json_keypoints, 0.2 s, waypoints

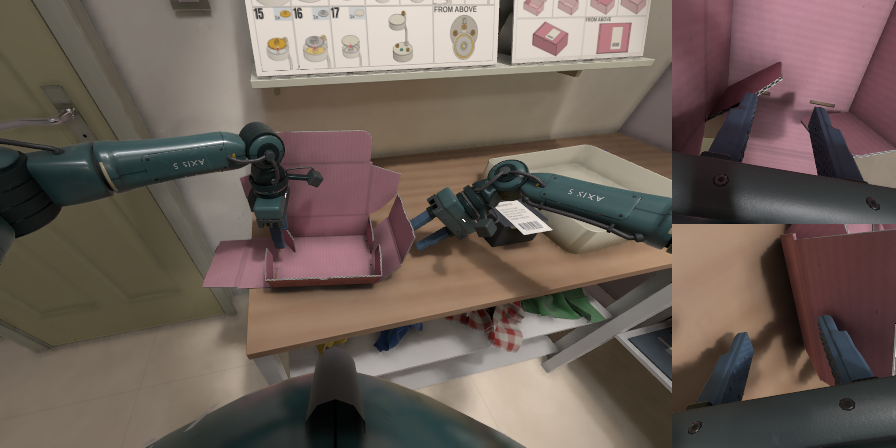R 497 -175 70, -2 70 -71, -2 71 70, 56. L 501 120 80, 1 0 -100, -100 -2 -1, 45. Base. Head 0 43. Camera 111 0 472, 73 0 -68, 0 -100 0
{"right": {"points": [499.8, -259.3, 154.7, 498.2, -201.7, 42.8, 496.3, -147.8, 96.3]}, "left": {"points": [499.2, 120.9, 199.5, 468.4, 119.8, 79.1, 533.4, 120.8, 80.0]}, "base": [0.0, 0.0, 0.000], "head": [-0.002, 0.750]}

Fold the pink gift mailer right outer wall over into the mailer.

{"right": {"points": [499.2, -239.4, 156.7, 498.1, -186.8, 39.9, 495.9, -123.1, 103.0]}, "left": {"points": [499.9, 120.0, 188.2, 465.4, 119.3, 68.9, 529.9, 120.0, 67.6]}, "base": [-0.1, -0.1, -0.001]}
